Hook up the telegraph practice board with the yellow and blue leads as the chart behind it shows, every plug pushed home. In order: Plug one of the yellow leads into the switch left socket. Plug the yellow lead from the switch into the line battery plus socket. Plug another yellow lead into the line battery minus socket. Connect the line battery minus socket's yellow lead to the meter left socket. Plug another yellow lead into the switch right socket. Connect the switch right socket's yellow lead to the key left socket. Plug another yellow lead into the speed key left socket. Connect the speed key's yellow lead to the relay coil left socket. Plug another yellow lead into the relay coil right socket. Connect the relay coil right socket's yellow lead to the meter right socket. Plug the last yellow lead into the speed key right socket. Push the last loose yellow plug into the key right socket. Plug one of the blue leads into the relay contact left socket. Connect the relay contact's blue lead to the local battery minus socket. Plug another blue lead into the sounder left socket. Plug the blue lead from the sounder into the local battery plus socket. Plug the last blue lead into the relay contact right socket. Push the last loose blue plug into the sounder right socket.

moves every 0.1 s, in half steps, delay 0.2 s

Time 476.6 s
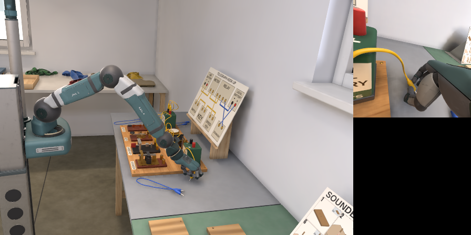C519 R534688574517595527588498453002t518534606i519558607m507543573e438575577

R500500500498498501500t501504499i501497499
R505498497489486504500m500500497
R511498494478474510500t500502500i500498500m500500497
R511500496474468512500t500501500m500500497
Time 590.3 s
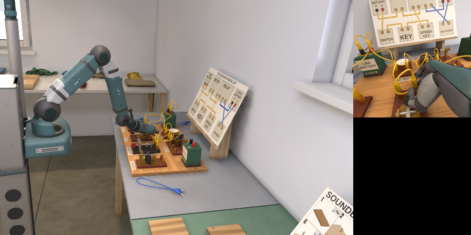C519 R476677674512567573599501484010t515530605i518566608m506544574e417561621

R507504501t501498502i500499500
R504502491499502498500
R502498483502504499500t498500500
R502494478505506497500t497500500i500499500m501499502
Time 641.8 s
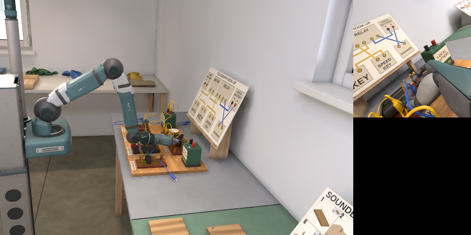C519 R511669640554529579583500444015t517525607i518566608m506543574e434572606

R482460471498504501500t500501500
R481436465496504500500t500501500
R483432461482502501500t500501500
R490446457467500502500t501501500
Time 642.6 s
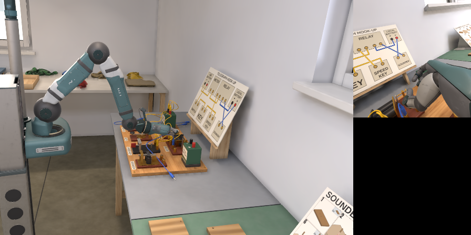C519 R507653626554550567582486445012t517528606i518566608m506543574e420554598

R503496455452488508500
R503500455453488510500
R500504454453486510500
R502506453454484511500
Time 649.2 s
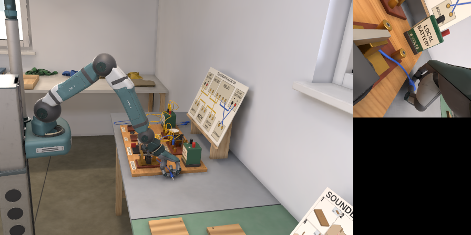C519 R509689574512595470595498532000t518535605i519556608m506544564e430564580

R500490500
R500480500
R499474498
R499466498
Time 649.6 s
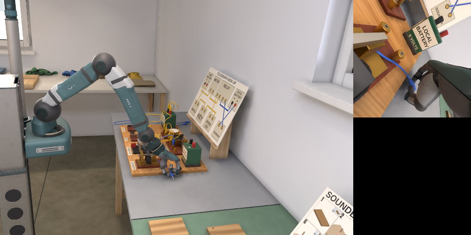C519 R509687574512595470595498532000t518536605i519556608m506545563e430563580

R500462500
R498466501
R498476501
R502488499
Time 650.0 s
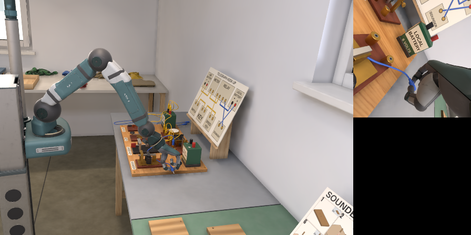C519 R509680574513595470595497532000t518536605i519556608m506545563e426559581

hold
R500500500
hold
R501494502
R503476505
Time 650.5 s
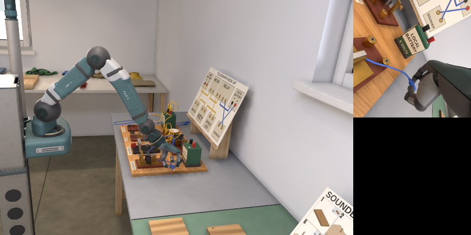C519 R509678574512595470595498532000t518536605i519556608m506545563e424557581

R506454511
R510430515504502498500
R513412520509508495500
R516402525519516492500
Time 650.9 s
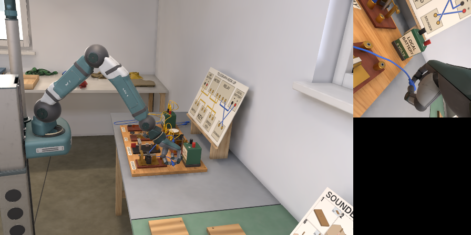C519 R510673575513595470595497532000t518536605i519556608m506545563e421554582

R517400527526522490500
R518408529530528488500
R520420528534530488500
R520434528536530487500
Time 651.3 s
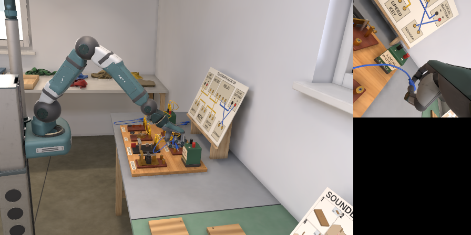C519 R514652580515597481597489520000t518536605i519556608m506545563e411547583

R518446529538530486500
R517458527541530487500
R517470527542530486500i504482487
R517478527542528486500
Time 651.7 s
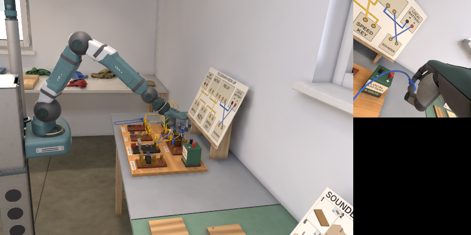C519 R518637587523597504597477493000t518536605i519556608m506545563e404543585

R517486527543526488500
R517494527543526488500
R515502528545524487500
R516510530546524489500
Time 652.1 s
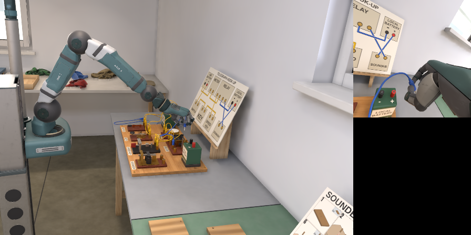C519 R522631594536589528590475465000t518536605i519556608m506545563e404543586

R518518529546522489500
R519528531546520489500
R519538535547518490500
R519544535541514491500
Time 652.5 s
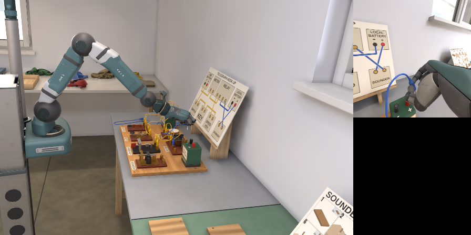C519 R526632601550572549580484442000t518536605i519556608m506545563e408545587

R518544529528508494500
R514538522514502497500
R511530517
R508518511502498499500
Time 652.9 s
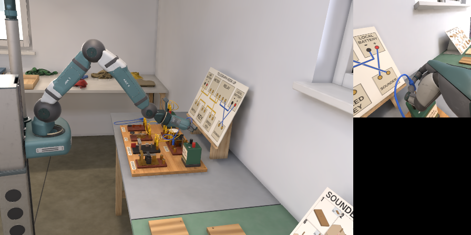C519 R531641609559552562573499431000t518536605i519556608m506545563e418552590

R504512507
hold
R500502500
R500502500
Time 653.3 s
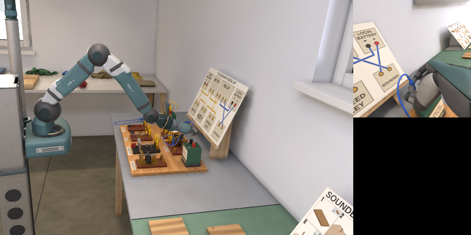C519 R533645612559550563573500432000t518536605i519556608m506545563e422555591

hold
hold
Rt503516492
hold
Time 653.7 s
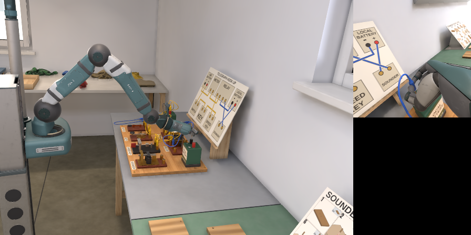C519 R533646612559550563573500432000t518536605i519556608m506545563e422556591

R500502500
R499506498502502499500
R499508498
R500508500
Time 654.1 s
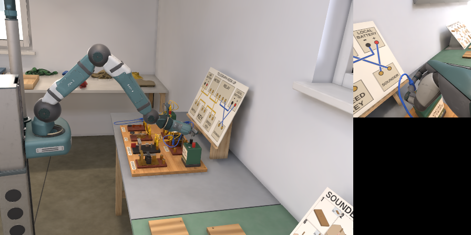C519 R533646612559550563573500432000t518535605i519556608m506545563e423556591

R498508501
R498508501
R500508500
R500506500
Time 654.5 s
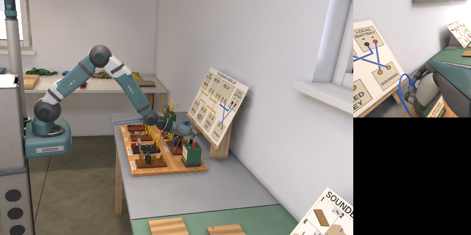C519 R533648612559549563573500432000t518535605i519556608m506545563e424557591

R500506500
R500506500501500502500
hold
hold
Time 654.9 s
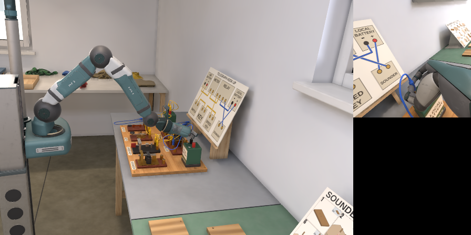C519 R533649612559549563573500432000t518536605i519556608m506545563e424558591

hold
R500502500t503519490i505480484
R500506500t503521488i505478482
R500508500
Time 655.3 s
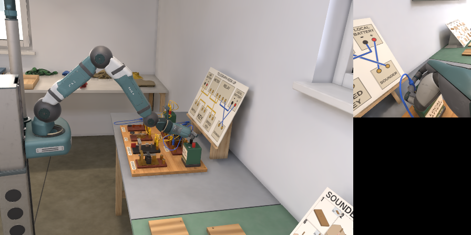C519 R533650612559550564573501432000t518536605i519556608m506545563e424558591

R498508501500500500500t503521488i505478481
R498510501i505478481
R500514500
R500518500
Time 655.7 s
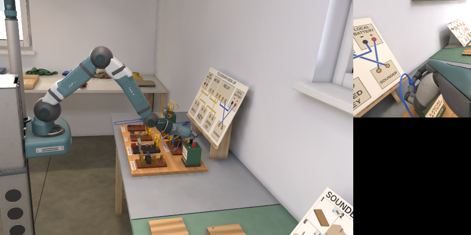C519 R533650612559549564573500432000t518536605i519556608m506545563e425558591

R497516499
R496518500
R498522501
R498524501
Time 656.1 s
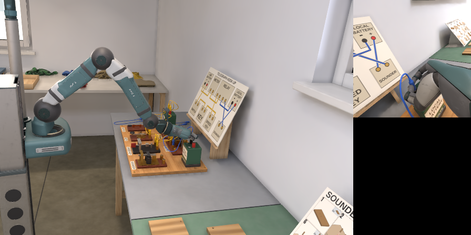C519 R533652612560549564573500432000t519536605i519556608m506545563e426559591

R496524502t502522486i505479484
hold
hold
R497512499
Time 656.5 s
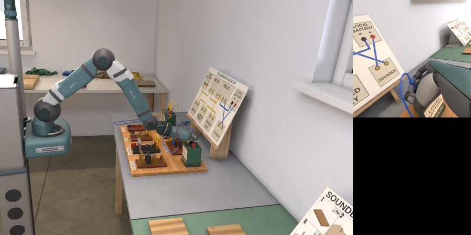C519 R533653612560549564573500432000t519536605i519556607m506545563e427560592

R499506498
R499502498
R500498500
R500496500
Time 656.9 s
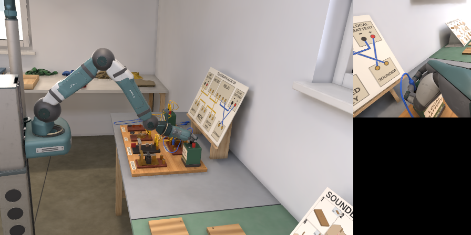C519 R533653612559550563573500432000t519536605i519556608m506545563e427560592

R500496500
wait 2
Rt501512494i502488493
Rt501500500i500499500
Rt500498500i499502500
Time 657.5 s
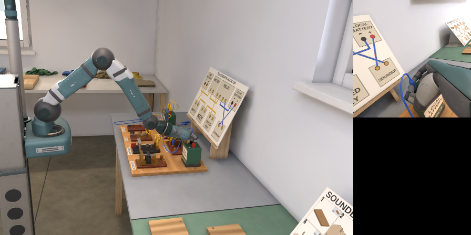C519 R533653612559550563573500432000t518536605i519556608m506545563e426560591

Rt500496500i497504499
Rt499492501i498508499m500499503
Rt499492502i498508499m500500506
Rt499497501i498505500m500500506
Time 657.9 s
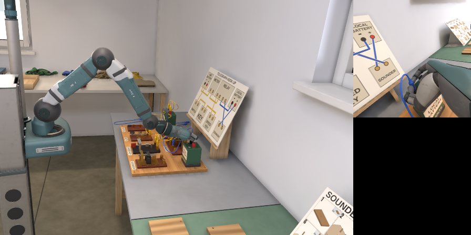C519 R533653612559550563573501431004t518533606i519559608m506545563e426559591

Rt500501500m500500506
Ri500499500m500499505
Ri500499500
R495494496m500500502
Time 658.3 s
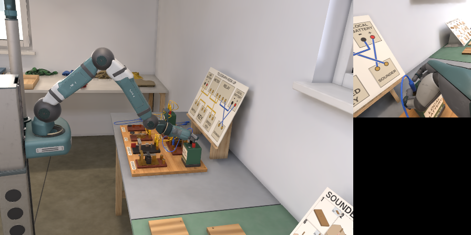C519 R533653612559550563573501431013t518527607i517566608m506544570e426559591

R487486489500502500500
R481470481m500500501
R479452477500504500500
R482438480
